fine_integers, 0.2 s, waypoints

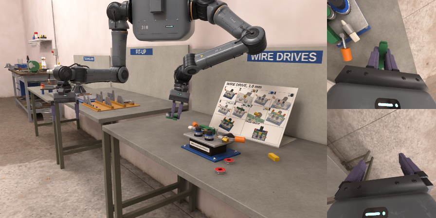R 407 -367 137, 4 1 -100, 65 -76 2, 94. L 247 135 137, 25 -13 -96, 22 -96 19, 20. Base. Camera 1463 452 442, -93 -29 -21, -29 96 -1
40687,-36669,13713,29399,10949,609,9400,24735,13456,13671,29328,3705,3466,1980,0,0,0

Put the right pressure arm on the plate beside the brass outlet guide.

40677,-36698,13668,29392,10947,603,9400,28156,23863,15135,29365,7913,3486,0,7,-28,1
